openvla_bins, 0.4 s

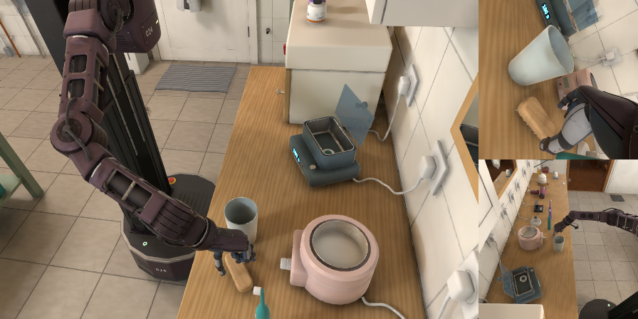R -3 229 749, 21 88 43, 90 -34 25, 40, tips 13 3 105, 12 75 106, 5 37 63, -9 34 56, -18 33 50. Camera 753, -6 -71 -71

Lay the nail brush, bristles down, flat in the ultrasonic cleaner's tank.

130 143 142 128 129 128 104 128 131 128 128 123 128 128 128 128 128 128 128 128 128 128
